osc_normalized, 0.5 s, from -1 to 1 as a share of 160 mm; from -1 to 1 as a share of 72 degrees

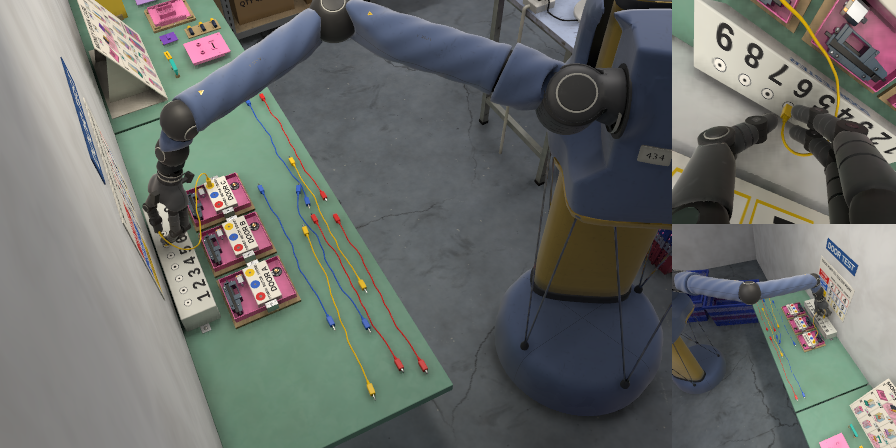R 278 -1205 112, 20 -30 -93, 49 85 -17, 16, tips 0 -20 177, 15 19 178, -15 18 178. Base. Camera 1211 -520 1375, -61 -15 -78, -14 99 -8

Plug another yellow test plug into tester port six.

[-0.006, -0.002, -0.064, 0.000, 0.000, 0.000, 0.79, 0.000, 0.000, 0.000, 0.000, 0.000, 0.000, 0.000, 0.000, 0.000, 0.000, 0.000, 0.000]
